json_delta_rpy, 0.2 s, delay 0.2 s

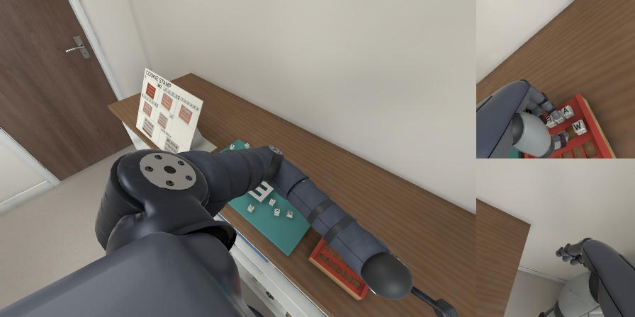R 486 -200 470, 0 0 -100, 100 0 0, 96, tips 15 -12 123, 21 106 124, 4 106 125, -13 107 122, -28 104 102. L 455 30 73, 0 0 -100, -95 -32 0, 10, tips 15 -29 124, 15 -65 126, 6 -43 73, -10 -40 66, -22 -39 58. Base. Head 59 47. Camera 92 67 651, 35 58 -73, 85 -52 0

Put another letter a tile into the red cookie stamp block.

{"left": {"position": {"x": 1.7, "y": 54.9, "z": 0.8}, "rotation": {"roll": 0.2, "pitch": 0.5, "yaw": 6.9}}}
